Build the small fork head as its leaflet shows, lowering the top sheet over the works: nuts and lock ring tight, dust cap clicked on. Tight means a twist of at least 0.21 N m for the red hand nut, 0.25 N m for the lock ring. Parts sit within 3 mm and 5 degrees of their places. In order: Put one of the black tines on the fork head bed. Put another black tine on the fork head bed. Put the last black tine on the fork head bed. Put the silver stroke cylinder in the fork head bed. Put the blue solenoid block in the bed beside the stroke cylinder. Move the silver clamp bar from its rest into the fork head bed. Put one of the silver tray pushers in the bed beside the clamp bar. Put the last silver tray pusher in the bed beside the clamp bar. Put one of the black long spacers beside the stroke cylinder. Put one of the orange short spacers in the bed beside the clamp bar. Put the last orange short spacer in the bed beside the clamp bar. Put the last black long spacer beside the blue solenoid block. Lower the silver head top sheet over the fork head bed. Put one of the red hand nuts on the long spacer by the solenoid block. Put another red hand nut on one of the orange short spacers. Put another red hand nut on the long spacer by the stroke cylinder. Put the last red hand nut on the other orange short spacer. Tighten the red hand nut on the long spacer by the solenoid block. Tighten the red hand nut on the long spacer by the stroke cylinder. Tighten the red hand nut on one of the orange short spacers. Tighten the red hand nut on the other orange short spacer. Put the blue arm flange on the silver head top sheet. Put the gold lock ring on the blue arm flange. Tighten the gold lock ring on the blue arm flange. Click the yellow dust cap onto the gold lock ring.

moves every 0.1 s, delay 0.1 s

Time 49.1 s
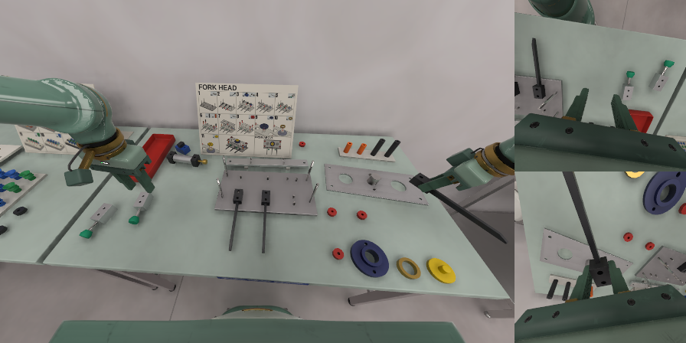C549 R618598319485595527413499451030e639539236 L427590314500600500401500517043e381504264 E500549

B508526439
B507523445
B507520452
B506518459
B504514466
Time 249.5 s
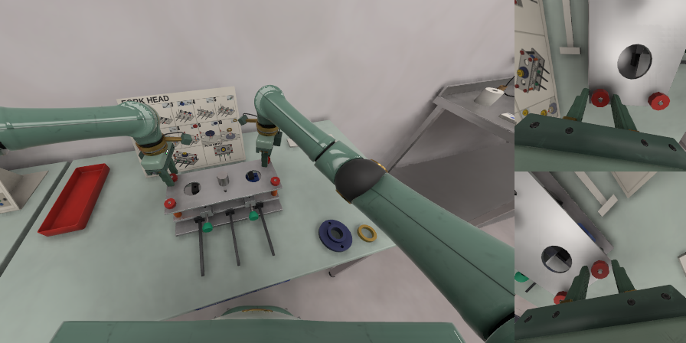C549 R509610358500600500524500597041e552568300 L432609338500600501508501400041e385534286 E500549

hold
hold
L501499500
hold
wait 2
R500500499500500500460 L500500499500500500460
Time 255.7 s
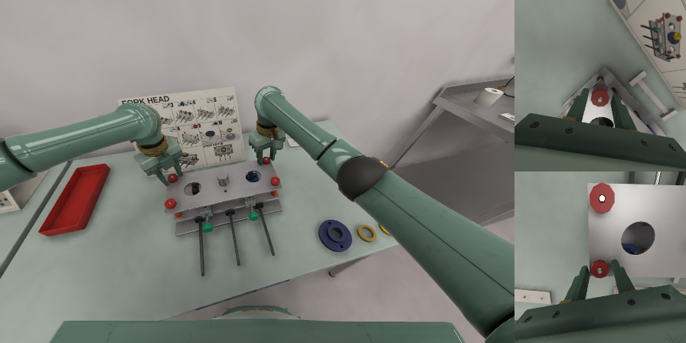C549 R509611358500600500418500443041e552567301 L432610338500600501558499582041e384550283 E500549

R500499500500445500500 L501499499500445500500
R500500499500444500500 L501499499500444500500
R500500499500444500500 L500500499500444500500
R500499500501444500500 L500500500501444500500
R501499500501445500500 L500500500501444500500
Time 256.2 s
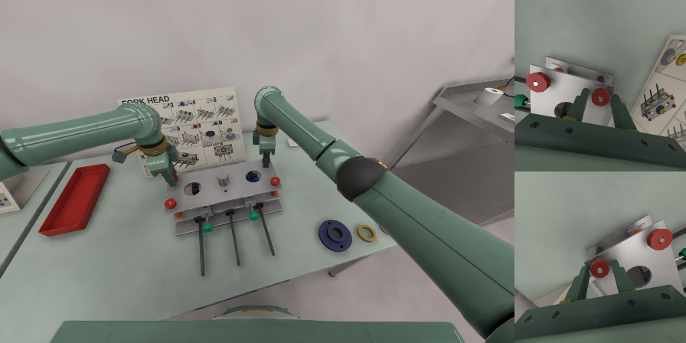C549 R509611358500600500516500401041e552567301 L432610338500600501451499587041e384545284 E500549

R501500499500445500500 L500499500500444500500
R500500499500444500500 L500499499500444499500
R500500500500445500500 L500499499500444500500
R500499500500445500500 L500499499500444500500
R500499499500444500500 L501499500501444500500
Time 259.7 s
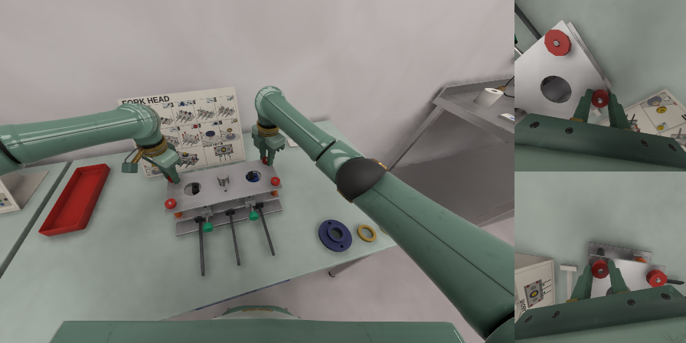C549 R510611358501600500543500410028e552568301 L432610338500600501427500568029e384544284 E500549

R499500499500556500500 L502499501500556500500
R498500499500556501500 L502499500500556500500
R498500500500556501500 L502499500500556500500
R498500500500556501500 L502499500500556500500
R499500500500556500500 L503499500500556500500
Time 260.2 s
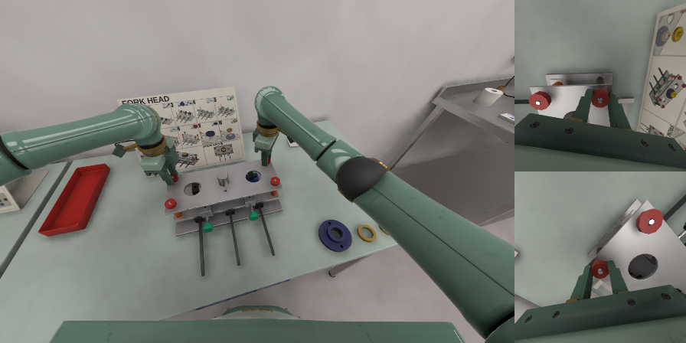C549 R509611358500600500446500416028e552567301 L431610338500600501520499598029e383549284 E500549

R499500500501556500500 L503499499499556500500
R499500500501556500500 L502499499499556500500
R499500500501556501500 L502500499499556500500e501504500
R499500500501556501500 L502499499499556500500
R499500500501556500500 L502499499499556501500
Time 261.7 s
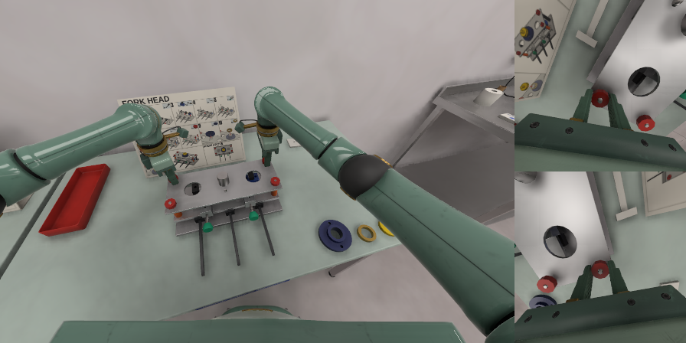C549 R509612358500600500482500598028e553566301 L432611338501600501553501415029e385558282 E500549

R500500500500499500514 L500500499500500500514
R500499500500497500513 L501500500500498500512
R499499500500486500500 L501500500500487501500
R500499499500473500500 L500499500500473501500
R500500499500459500500 L500499499501459500500
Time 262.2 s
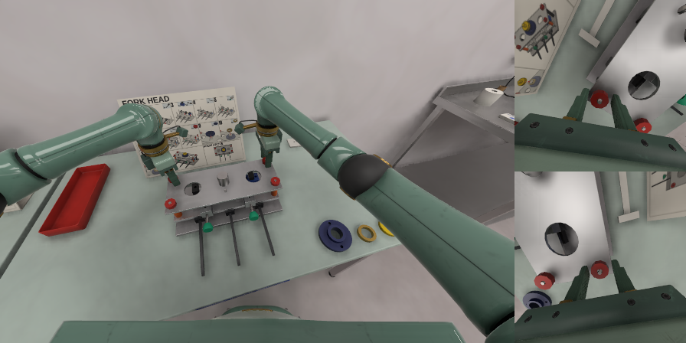C549 R509611358500600500463500593041e553566301 L432611338500600501569501427041e385557283 E500549

R500500499500449500500 L500499499501449500500
R500500499500445500500 L500499500500445500500
R500499499500444501500 L500500500500444500500
R500499500500444501500 L500499499501445500500
R500499500500445500500 L500499499501445500500
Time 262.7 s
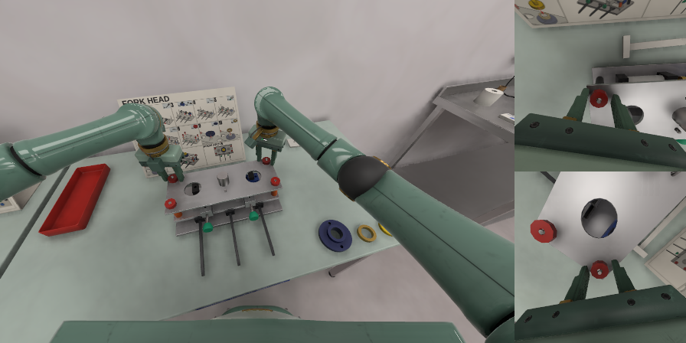C549 R509612358500600500402500520041e553567301 L432611338500600501599500517041e384553283 E500549

R500500499500445500500 L500499499500445499500
R500500499500444500500 L500500499500444499500
R501500500500444500500 L500499500500444500500e499489502
R500499500501445500500 L501499500500445500500
R500499500501445500500 L500499500500445500500
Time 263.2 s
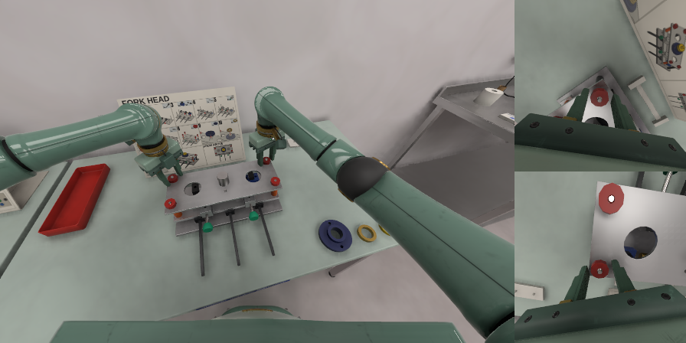C549 R509611358500600500432500427041e552567301 L432610338500600501537499593041e384548284 E500549

R500499499500444500500 L500499499500444500500
R500500499500444500500 L500499499501444500500
R500500499500444500500 L500500499501444500500
R501499500500444500500 L500500499500444500500
R500499500500445500500 L500499499500445500500
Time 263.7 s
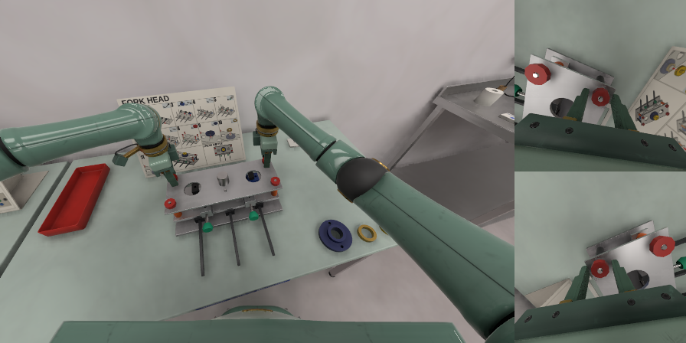C549 R509611358500600500527500404041e552567301 L432610338500600501439499580041e384545284 E500549

R500500500501445500500 L500499500500445500500
R500500499501444500500 L500500500500444499500
R501500499500444500500 L500499500501444499500
R500499499500445500500 L501499499501445500500e501489501
R500499500500444500500 L500499499500445500500
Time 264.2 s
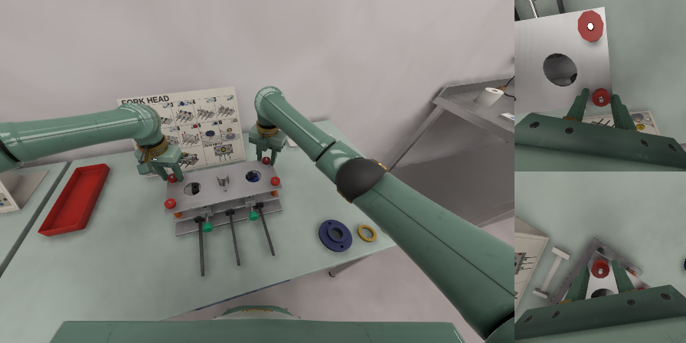C549 R509611358500600500596500473041e552568300 L432610338500600501401500490041e384541285 E500549

R500499500500446500500 L500499499500446500500
R500500500500454500500 L500500499500454500500
R500500500500464500500 L500499500500464500500
R501500499500479500500 L500499500500479499500
R501499499
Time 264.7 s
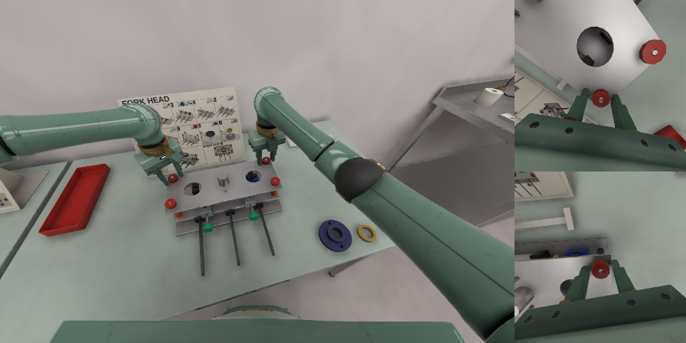C549 R509612358501600500589500545041e551568300 L432611338500600501433501426041e385538286 E500549

L500500499
hold
R500499500500500501460 L500499499500500501460
hold
R500500499 L501499500501500500500
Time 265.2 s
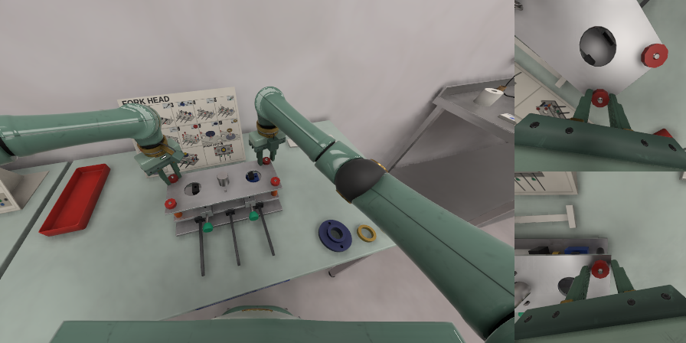C549 R509612358500600500589500546029e552568300 L432611338500600501434500425028e385538286 E500549

hold
R500500499500503500500 L501499500500503500500
R500500499500514500500 L501499500500514500500
R500500499500528500500 L501499500500528500500
R500500499500542500500 L501499500500543500500
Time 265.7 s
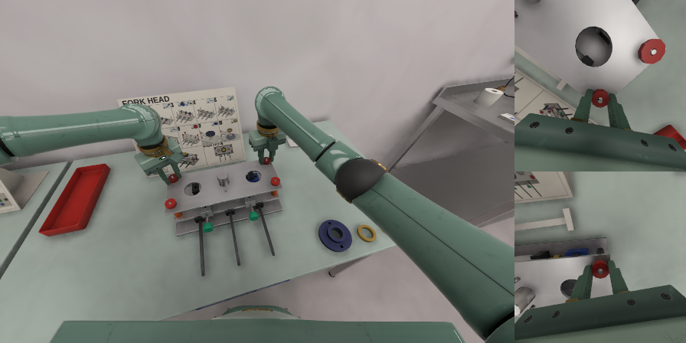C549 R509612358500600500594500533029e552568300 L432611338500600501425501434028e385538286 E500549

R500500499500551500500 L501499500500553500500
R500500499500556500500 L501499500499558500500
R499500499500557500500 L502499500499559500500
R499500499500557500500 L502499500500559500500
R499500499500557500500 L502500500500559500500
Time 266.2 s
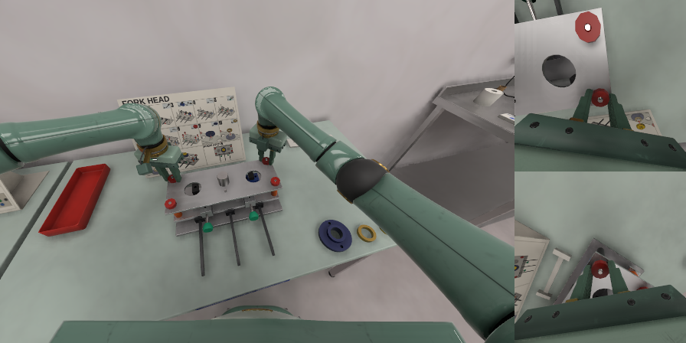C549 R509612358500600500574500433029e552568300 L432611338500600501406500533028e384543285 E500549

R499500499500556500500 L502500500500559500500
R499500499500556500500 L501500499499559500500
R499500499499557500500 L501500499499560500500e500505500
R499500499499557500500 L500500499500559501500
R499500500499557500500 L500500499500558500500
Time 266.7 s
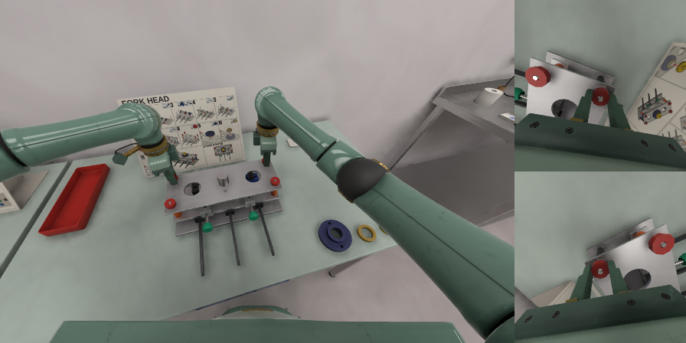C549 R509611358500600501481501402029e552568301 L432610338500600501481499598029e384546284 E500549

R499500500500555500500 L499500500500557500500
R500500500500548500500 L499500500500549500500
R500500499500538500500 L500500500501538501500
R500500499500521500500 L501500500501521500500
R500500499500508500500 L501500500500509500500
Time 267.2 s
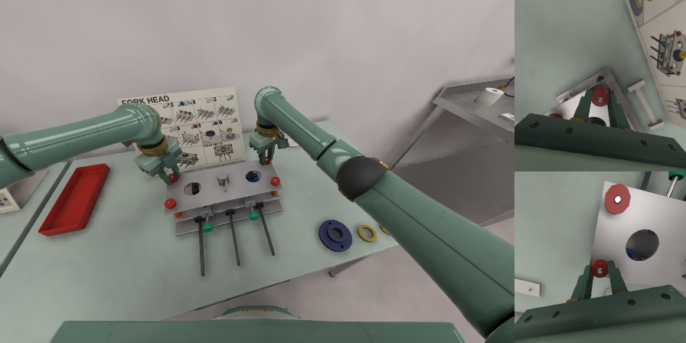C549 R509611358500600500419501441027e552567301 L432610338500600501553499585028e383549283 E500549

hold
hold
R500500499500516500500 L500500501500516500500
R500500499500532500500 L500500501500532500500
R499500499500545500500 L501500501500545500500
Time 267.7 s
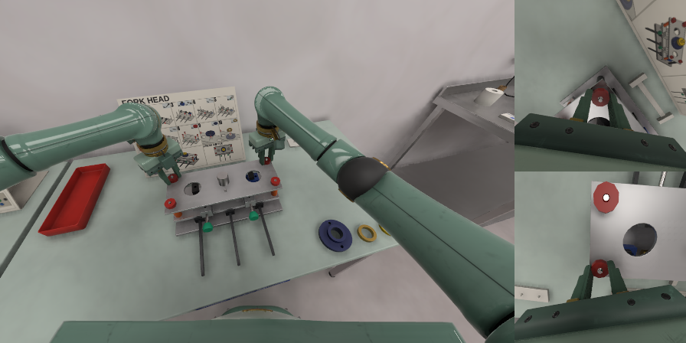C549 R509611358500600501409501459027e553567301 L432610338500600500571500571030e384550284 E500549

R499500499500553501500 L501500500501552500500
R499500500500550501500 L501500501501548500500
R499500500499540500500 L501500501500538500500
R499499500499524500500 L502500501500523500500
R499499499 L502500500500509499500
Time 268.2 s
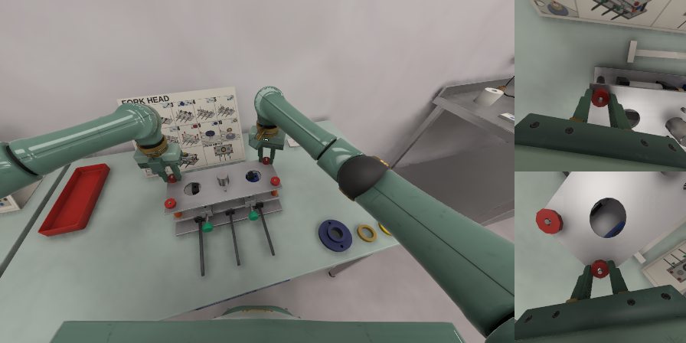C549 R509611358501600500405501531028e552566301 L432610338500600501600500507029e384553283 E500549

hold
hold
R499499499501515501500 L502500499500516500500
R499499499501531501500 L502500499500532500500
R499499500500546500500 L502500499499545500500
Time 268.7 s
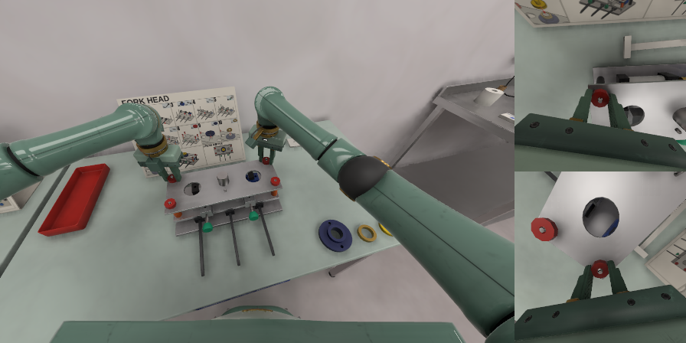C549 R509611357500600500413500550029e553567301 L432610338500600501599500484029e384554283 E500549

R499499500500553500500 L502500500499551500500
R499499500500549501500 L502500500500547500500
R499499500500539501500 L501500499500539500500e501502500
R500499500500523500500 L501499499500525500500
hold
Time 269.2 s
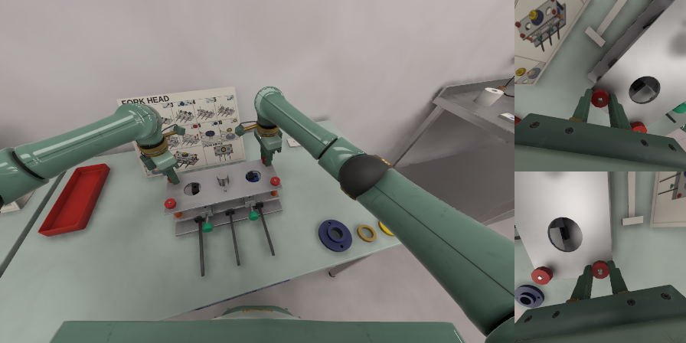C549 R509612358500600500468500595028e553566301 L432611338500600501564501423029e384556283 E500549

R500499500501503500500
hold
hold
R500499500500502500514 L501499499500501500515
L501499499500500500513
L500500500500500500500
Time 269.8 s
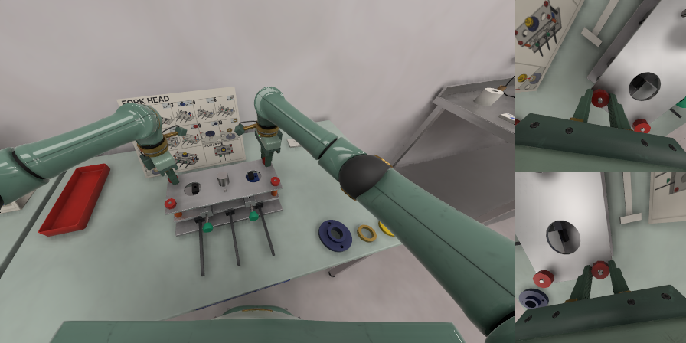C549 R509611358500600500469500595042e553566301 L432610338500600501562501422040e385557282 E500549

L500500500
R501498500 L500497499
R501485499 L500485499
R501473499501497500500 L500474499500498500500
R500476498501484500500 L500477498500486500500
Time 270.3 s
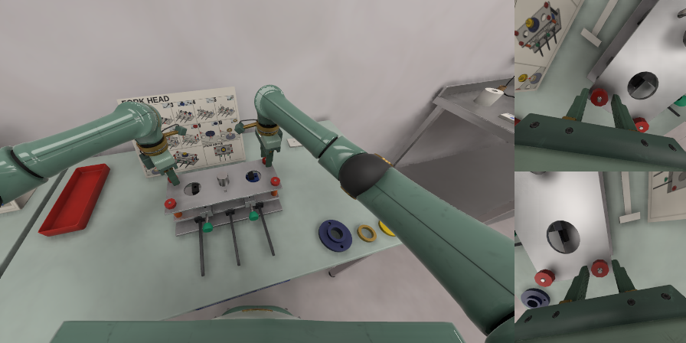C549 R509607357500600500470500595042e554564302 L432606338500600501563501422042e384554283 E500549

R501487497500471500500 L501487497500472500500
R501494497499464500500e498503499 L501493497500465500500
R501496497500462500500 L501495496500464500500
R501496495500462500500 L501495495500464500500
R502496494500463500500 L501495495500464500500
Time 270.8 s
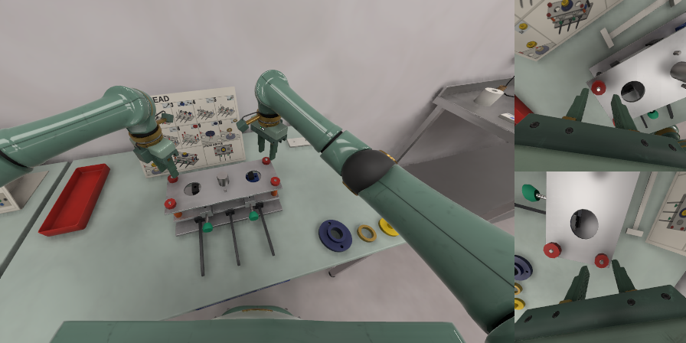C549 R509602356500600501424499564042e555564302 L433601336500600501594501465042e383548283 E500549

R501497495500463500500 L502497494500464500500
R501498495500463500500 L502497494500464500500
R501498494500463499500 L501498494500464500500
R502498494500463499500e506501499 L501498493500464500500
R502498494500463500500e506501500 L502498493500464500500
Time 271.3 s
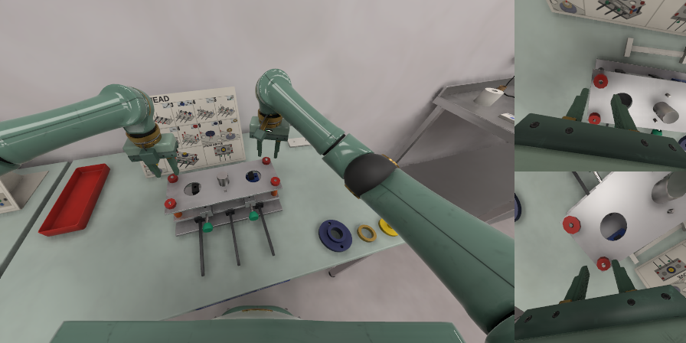C549 R510600353500600501400500501042e557566302 L433599334500600501595500530042e382545282 E500549

R502498494500462500500e509499500 L502498494500463500500
R501499494500462500500e508499501 L502499494500464500500
R502499494500463500500e508497501 L501499494500464500500
R502500494500463500500e506500500 L502500493500464500500
R502499494500463500500e506500500 L502499493500464500500
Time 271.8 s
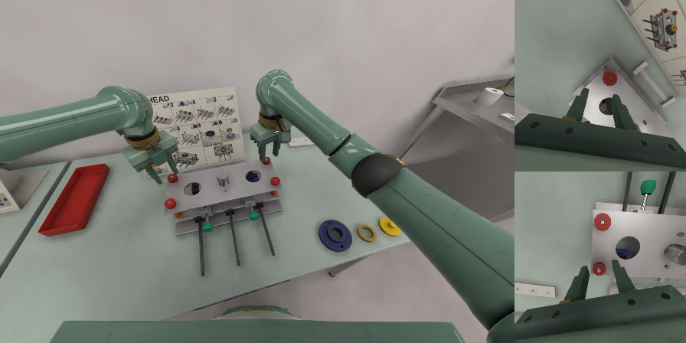C549 R511600351500600501422500437042e561566302 L434599331500600500556500583042e381541281 E500549

R502500493500463500500e506501500 L502500493500464500500
R501499494500463500500e507498501 L501500494500464500500
R501500494500463500500e506499501 L502500494500464500500
R502500494500463500500e505501500 L502500494500464500500
R502500494500462500500e506500500 L502500493500464500500
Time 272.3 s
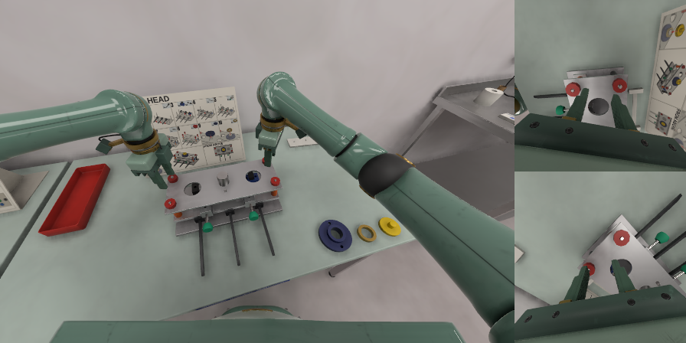C549 R512600347499600500480500402042e564566302 L435599327500600500493500600042e380538280 E500549

R502500494500462500500e505500499 L502500493500464500500
R501500494500463500500e506499500 L501500493500464500500
R501500494500463500500e505501499 L502500494500464500500
R502501494500463499500e505501499 L502501494500464500500
R502500494501463500500e505501499 L502500494500464500500
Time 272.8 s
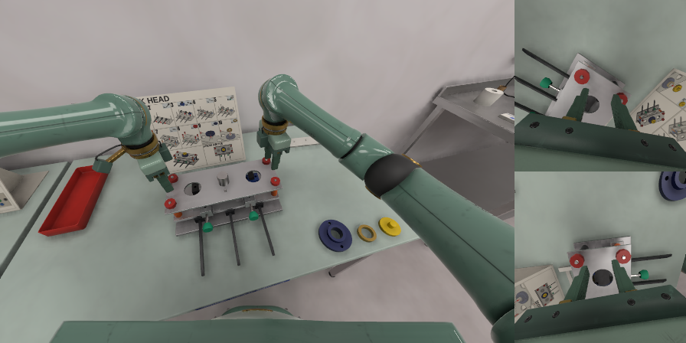C549 R512600344500600500548500412042e567566301 L436600324500600500432500574042e379535279 E500549

R502500494500463500500e504503498 L501500493500464500500
R501501494500463500500e505501499 L501500494500464500500
R501501494500463500500e505501499 L502501494500464500500
R502500494500463500500e506499500 L502501494500464500500
R502500494500463500500e504502499 L502500493500464500500
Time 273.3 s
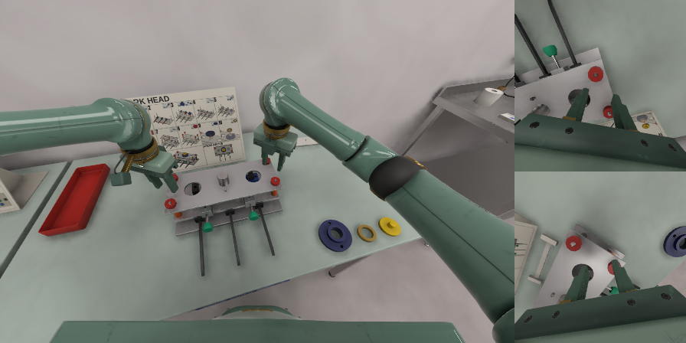C549 R513601341500600500593500462042e570567301 L437600321501600500401501516042e379533279 E500549

R502500494501463500500e504502499 L501500493500464500500
R501501494500462500500e504501499 L502500494500464500500
R502501494500462500500e505499499 L502501494500464500500
R502501494500463500500e504500499 L502501494500465500500
R502501494500463500500e505500499 L502501493500464500500
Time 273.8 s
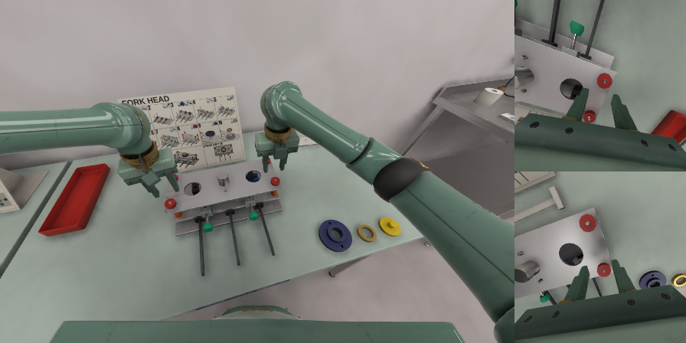C549 R514602338500600500595500531042e572567300 L437601318501600500413501451042e378530278 E500549

R501501494500463500500e504501500 L501501494500465501500
R501501495501463500500e503503499 L501502495500467500500
R502501495500464500500e504502499 L502504493500476500500
R502501494500466500500e503503498 L502504492500486500500
R502503493500474500500 L502503495500493500500
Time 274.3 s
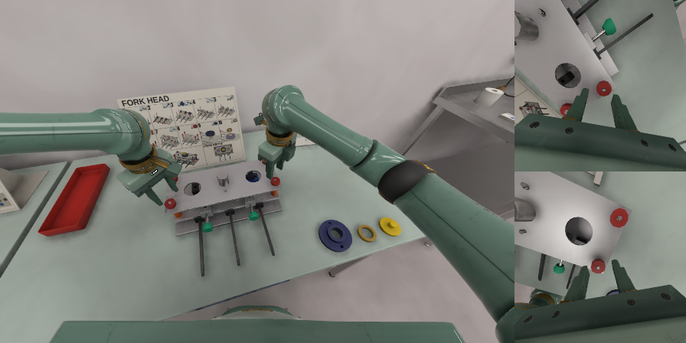C549 R515602336500600500555500583042e574568299 L438602314500600500451500413042e379528278 E500549

R501505493500484500500 L501501498
R501504495500493500500
hold
hold
hold
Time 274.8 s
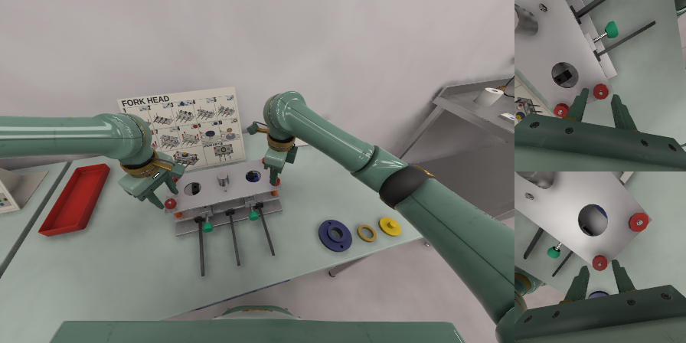C549 R515604333500600500537500593042e575571298 L438603314500600500454500411042e379528278 E500549

R500507499 L499507499500500501500
R501514498 L498514499
R501516498 L499516499
R500513499 L500513499
R500508500 L500507499
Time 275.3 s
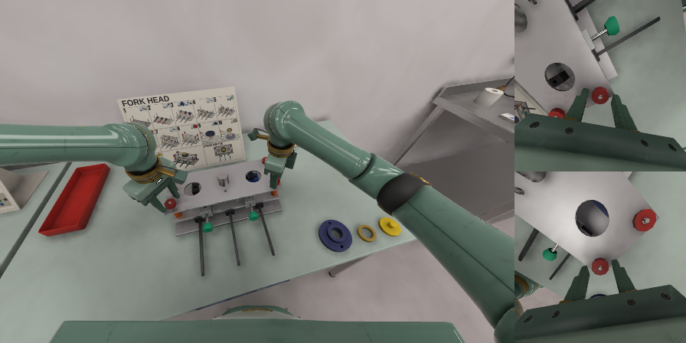C549 R515610333500600500537500593042e574575296 L438609314499600500454500411042e379531279 E500549

hold
L500500500
hold
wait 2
R500499499500500500460 L500499499500500500460
R500499499500500500460 L500499499500500500460
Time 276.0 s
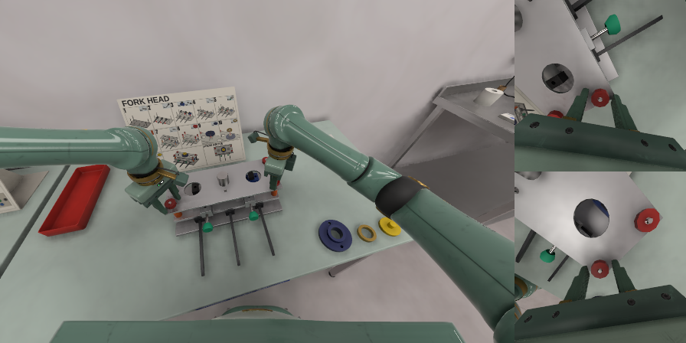C549 R515611333500600500537500593029e574576296 L438610314500600500454500411033e379532279 E500549

R500500500500500500471 L500500500500500500467
hold
R500500500500507500500 L500500500500508500500
R500500500500520500500 L500500500500521500500
R500500500500535500500 L500500500500535500500
